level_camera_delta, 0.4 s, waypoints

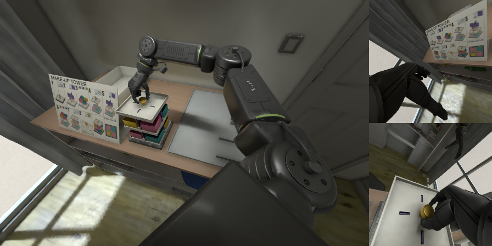R -185 341 433, 0 100 0, -75 0 -66, 20, tips 12 17 104, 12 62 106, 6 37 62, -8 34 55, -18 33 50. L -485 278 115, 0 100 0, 61 0 -79, 81, tips 13 10 103, 18 -89 104, 3 -90 105, -11 -90 102, -24 -88 86. Base. Head -38 49. Camera 583, 0 76 66, 100 0 0

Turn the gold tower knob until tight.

R500501501501534500482t500505500i501495499m500500500r500500500l500500500 L500500500 B500500500 E500500
